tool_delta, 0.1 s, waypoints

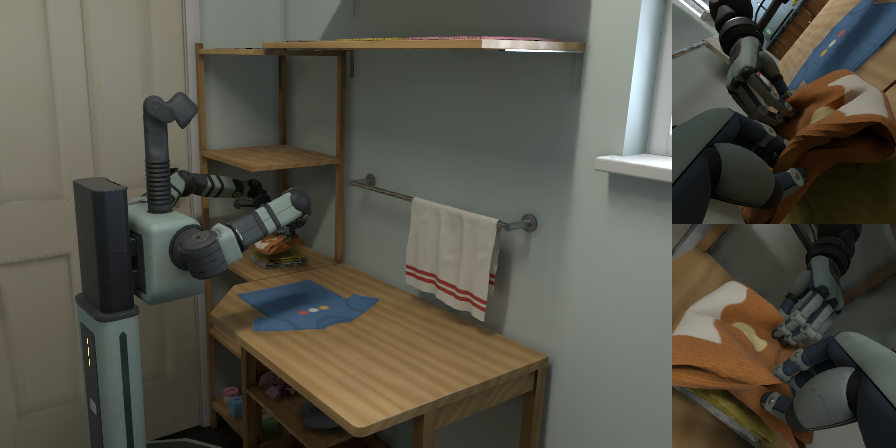R -159 620 2158, -8 96 27, -28 -29 92, 2, tips 14 35 103, 19 50 106, 3 49 105, -11 44 103. L -212 619 2246, 20 95 -24, -64 31 70, 2, tips 14 -35 103, 18 -51 106, 4 -49 105, -11 -46 103. Base. Camera 726, 0 25 97, 100 -1 0

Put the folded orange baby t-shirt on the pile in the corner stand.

R500501501500500500498t501518492i498487495m501493497r500498499 L499501500500500500498t501484493i499514495m500506498r500501499 B513535493
